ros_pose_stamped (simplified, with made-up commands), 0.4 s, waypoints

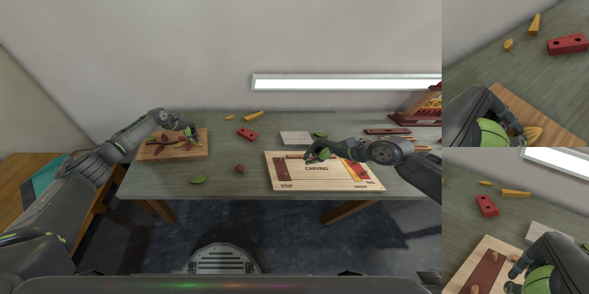R 435 -337 867, -2 38 -93, 100 4 0, 0, tips 15 38 124, 16 56 126, 7 43 74, -10 40 66, -21 39 60. L 613 125 791, -24 -34 -91, -91 42 9, 0, tips 16 -37 125, 17 -52 124, 6 -43 75, -10 -40 66, -21 -39 60. Base. Head 0 49. Camera 94 -2 1329, 66 0 -75, 0 -100 0
right_pose: {position: {x: 0.4349, y: -0.3372, z: 0.8671}, orientation: {x: -0.679, y: -0.708, z: -0.133, w: 0.140}}
right_gripper: {position: 0.0000}
right_thumb: {thumb_x: 0.0149, thumb_y: 0.0380, thumb_z: 0.1240}
right_index: {index_x: 0.0162, index_y: 0.0560, index_z: 0.1255}
right_middle: {middle_x: 0.0065, middle_y: 0.0432, middle_z: 0.0741}
right_ring: {ring_x: -0.0098, ring_y: 0.0400, ring_z: 0.0664}
right_little: {little_x: -0.0209, little_y: 0.0390, little_z: 0.0600}
left_pose: {position: {x: 0.6130, y: 0.1246, z: 0.7912}, orientation: {x: 0.535, y: -0.817, z: 0.079, w: 0.201}}
left_gripper: {position: 0.0000}
left_thumb: {thumb_x: 0.0159, thumb_y: -0.0367, thumb_z: 0.1246}
left_index: {index_x: 0.0170, index_y: -0.0520, index_z: 0.1244}
left_middle: {middle_x: 0.0057, middle_y: -0.0435, middle_z: 0.0747}
left_ring: {ring_x: -0.0103, ring_y: -0.0403, ring_z: 0.0661}
left_little: {little_x: -0.0214, little_y: -0.0390, little_z: 0.0598}
base: {forward: 0.0000, left: 0.0000, turn_left: 0.000}
head: {pan: 0.000, tilt: 0.851}

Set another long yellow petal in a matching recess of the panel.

right_pose: {position: {x: 0.4395, y: -0.3366, z: 0.8650}, orientation: {x: -0.680, y: -0.708, z: -0.131, w: 0.142}}
right_thumb: {thumb_x: 0.0147, thumb_y: 0.0375, thumb_z: 0.1246}
right_index: {index_x: 0.0155, index_y: 0.0556, index_z: 0.1261}
right_middle: {middle_x: 0.0065, middle_y: 0.0432, middle_z: 0.0750}
right_ring: {ring_x: -0.0099, ring_y: 0.0399, ring_z: 0.0667}
right_little: {little_x: -0.0206, little_y: 0.0390, little_z: 0.0601}
left_pose: {position: {x: 0.6160, y: 0.1350, z: 0.8056}, orientation: {x: 0.536, y: -0.816, z: 0.065, w: 0.206}}
left_thumb: {thumb_x: 0.0151, thumb_y: -0.0377, thumb_z: 0.1245}
left_index: {index_x: 0.0150, index_y: -0.0600, index_z: 0.1263}
left_ring: {ring_x: -0.0104, ring_y: -0.0404, ring_z: 0.0663}
left_little: {little_x: -0.0210, little_y: -0.0392, little_z: 0.0593}
head: {pan: 0.000, tilt: 0.849}
